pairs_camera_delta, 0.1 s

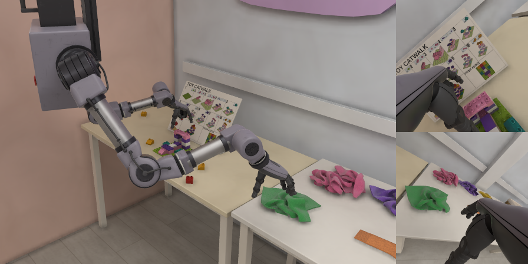R 240 196 1311, -1 91 41, 95 -13 30, 96, tips 15 -12 123, 26 105 124, 5 106 125, -16 106 122, -40 102 103. L -84 -45 2034, 1 90 43, -77 28 -57, 68, tips 15 10 123, 26 -102 125, 5 -43 74, -11 -40 66, -27 -38 59. Base. Camera 910, 1 -91 -41

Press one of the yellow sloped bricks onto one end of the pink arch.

R: position x=-1 y=+0 z=+1 | L: position x=-27 y=-4 z=+7 rotation rx=-0.1 ry=+7.5 rz=+3.9 grip=-17 thumb thumb_x=+0 thumb_y=-13 thumb_z=+1 index index_x=-1 index_y=+12 index_z=+1 middle middle_x=+0 middle_y=+0 middle_z=+0 ring ring_x=+0 ring_y=+0 ring_z=+0 little little_x=+0 little_y=-1 little_z=-1 | base forward=+0 left=+0 turn_left=+0.0
